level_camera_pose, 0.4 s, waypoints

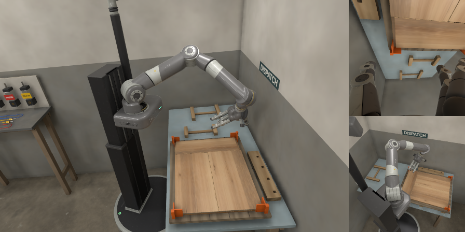R 287 810 1142, -12 89 44, -99 -10 -6, 152, tips 0 -93 176, 30 124 157, 0 91 178, -30 122 159. Base. Camera 1041, -5 53 84, 100 9 0
R572702535488589544401490494152t500500500i500500500m500500500r500500500 B500500500

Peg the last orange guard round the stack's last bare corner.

done
